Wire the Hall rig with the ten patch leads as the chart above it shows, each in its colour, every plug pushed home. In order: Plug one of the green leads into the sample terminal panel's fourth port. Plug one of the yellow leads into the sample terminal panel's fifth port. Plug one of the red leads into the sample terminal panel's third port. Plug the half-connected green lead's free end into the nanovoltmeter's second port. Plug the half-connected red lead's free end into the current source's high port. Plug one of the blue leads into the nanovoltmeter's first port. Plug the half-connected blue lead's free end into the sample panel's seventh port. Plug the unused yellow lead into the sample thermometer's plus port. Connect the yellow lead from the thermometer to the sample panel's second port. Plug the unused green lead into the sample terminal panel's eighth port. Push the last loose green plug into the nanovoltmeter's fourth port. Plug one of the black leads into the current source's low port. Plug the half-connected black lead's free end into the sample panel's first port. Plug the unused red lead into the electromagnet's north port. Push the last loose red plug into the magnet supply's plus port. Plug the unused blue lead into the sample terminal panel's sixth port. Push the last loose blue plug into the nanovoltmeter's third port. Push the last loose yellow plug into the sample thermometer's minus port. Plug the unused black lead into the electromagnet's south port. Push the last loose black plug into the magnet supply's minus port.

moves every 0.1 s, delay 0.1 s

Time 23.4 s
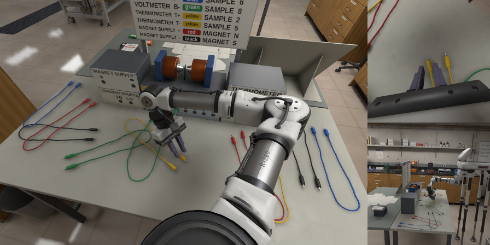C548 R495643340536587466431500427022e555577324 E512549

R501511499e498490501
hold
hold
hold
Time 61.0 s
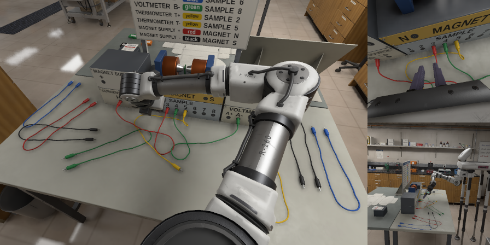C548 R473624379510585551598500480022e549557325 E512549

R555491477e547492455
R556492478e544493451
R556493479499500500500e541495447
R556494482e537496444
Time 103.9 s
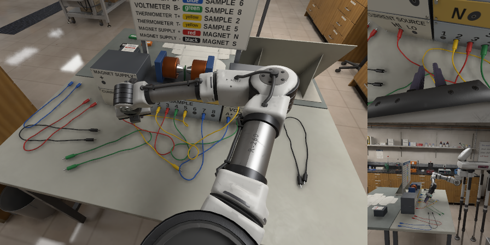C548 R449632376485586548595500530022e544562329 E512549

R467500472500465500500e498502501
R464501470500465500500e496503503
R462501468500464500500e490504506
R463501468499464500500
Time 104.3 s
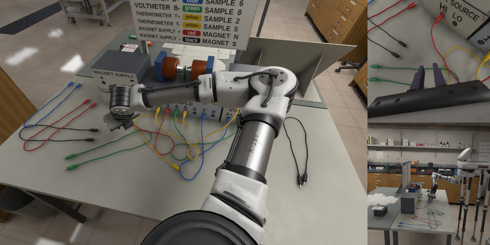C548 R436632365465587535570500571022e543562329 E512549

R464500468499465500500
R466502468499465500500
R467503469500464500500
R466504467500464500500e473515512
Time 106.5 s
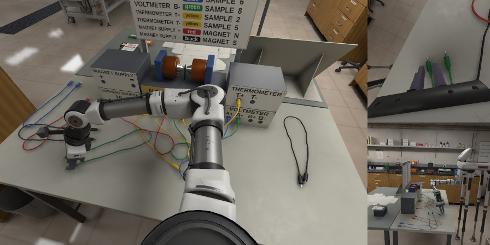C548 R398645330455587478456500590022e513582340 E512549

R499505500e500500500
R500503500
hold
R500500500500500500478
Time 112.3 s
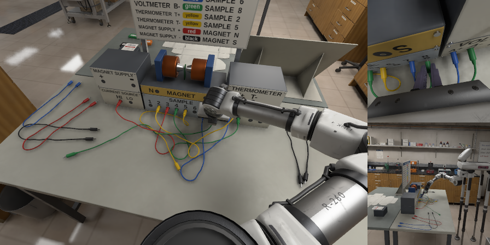C548 R528639381510587548598500479011e582565290 E512549

R503500513
hold
R501500504
R501500500e502498496
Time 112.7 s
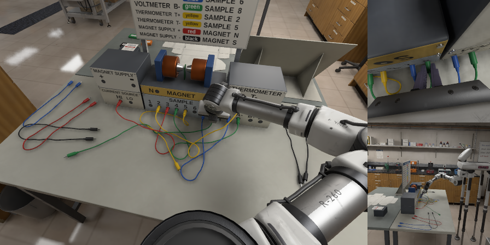C548 R528639383510588547598500479011e581565292 E512549

R500500499
R500500499501500500511
hold
hold
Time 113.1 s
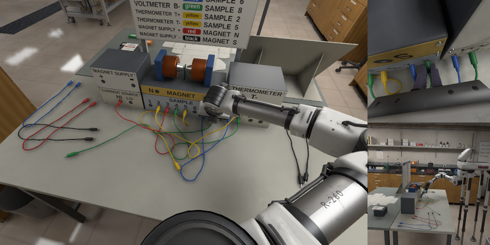C548 R528639383510587549598500479011e581565291 E512549

hold
hold
hold
R496488493
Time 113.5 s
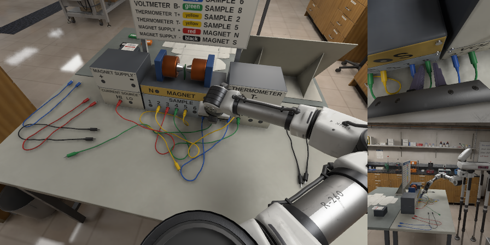C548 R528639383510587549598500479022e582565291 E512549

R489476486500498500500
R471474483500489500500e500484495
R454483484500478500500e497487502
R443490485500472500500e494492509
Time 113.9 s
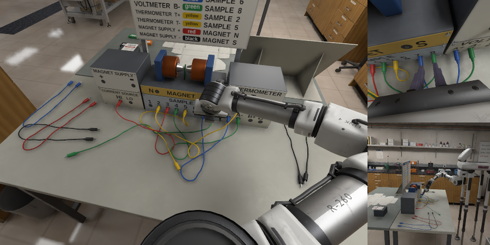C548 R520632378506587550599500489022e582561289 E512549

R440492486500471500500e491494514
R439492486499471500500
R439493486499471500500
R440493486500472500500e485500524
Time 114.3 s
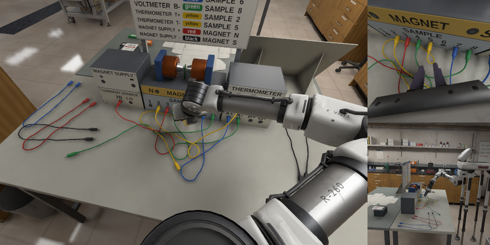C548 R496628372486587548596500529022e579558294 E512549

R440495486500472501500e484500525
R440496485500472501500e481500527
R440498485500472501500
R440500484500472500500
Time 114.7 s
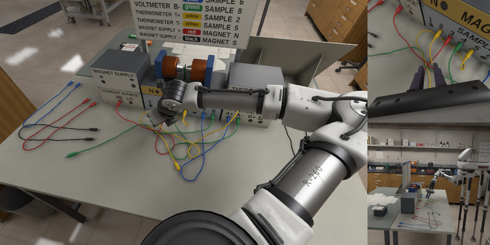C548 R472626366469587539578500563022e572558304 E512549

R441501484500472500500
R441502484500472500500e468509533
R441504484500471500500e465510533
R442506483499470500500e463513532
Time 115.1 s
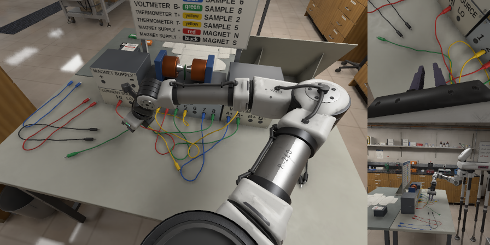C548 R448627359456587524548500588022e561562317 E512549

R443507483499471500500e460517531
R443508483500471500500e457518529
R443509484500471500500e451520528
R444510484500472500500e448522525
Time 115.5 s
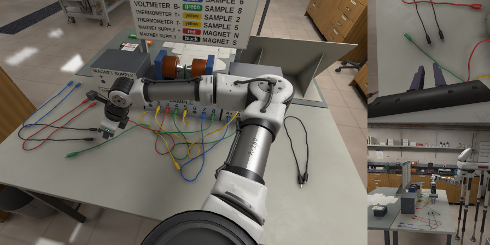C548 R425629353451587504508500600022e544567330 E512549

R445510484500472501500e446520521
R449510484500474501500
R456508486500477500500
R466505490500483500500
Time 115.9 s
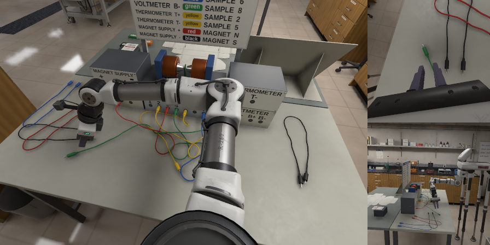C548 R404633346452586485471501596022e523576339 E512549

R476504493501488500500
R487503497501494501500
hold
R500500500500500500500
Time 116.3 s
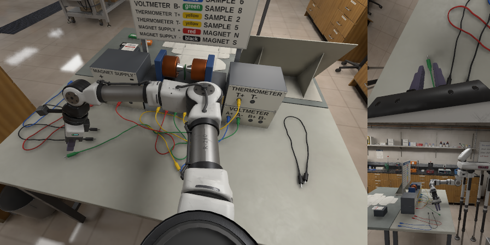C548 R395635344455587478457500590022e510580341 E512549

hold
hold
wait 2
R498511498500499500500e498503500
R495521497e495508500
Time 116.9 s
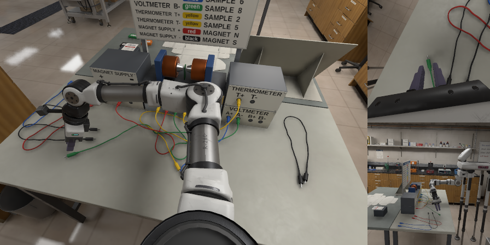C548 R395635344455587478457500590022e510580341 E512549

R494525496500499500500e493511500
R494521497e493509500
R497515498
R499511499
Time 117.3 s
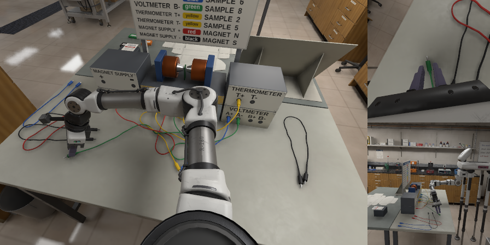C548 R393643342455587478456500590022e508584341 E512549

hold
hold
hold
R500500500500500500478
hold
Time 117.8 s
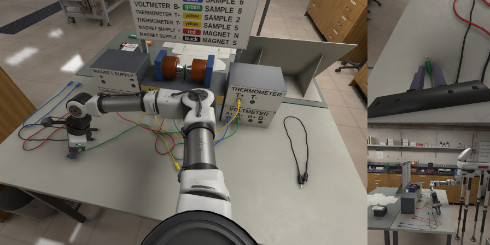C548 R393646342455587478456500590022e508585341 E512549

hold
hold
hold
hold
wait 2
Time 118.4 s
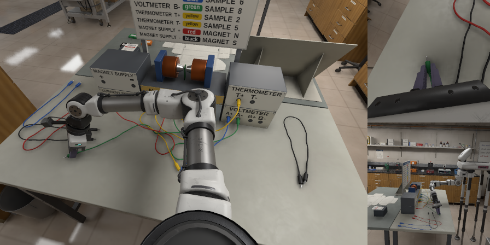C548 R393646342455587478456500590011e508585341 E512549

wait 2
R504486501500505500500
R512472502500511500500
R528468501500516500500
R543477498500517500500
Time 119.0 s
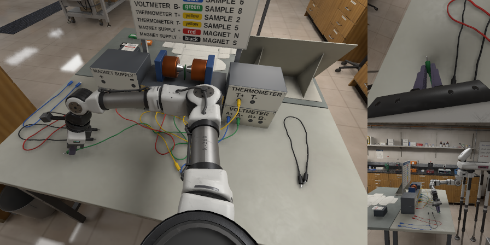C548 R396639343453587482465500594011e511582341 E512549

R554486495500518500500e558475486
R558490494500518500500e559477481
R559492493499518500500e559480476
R559492493499518500500e558483471
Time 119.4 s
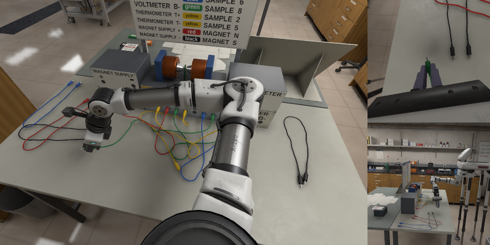C548 R417634341450587495489499599011e533573336 E512549

R559491495499519500500e556482466
R558487497500519500500e552484462
R556483500500519500500e550482458
R554480503500519500500e543482456
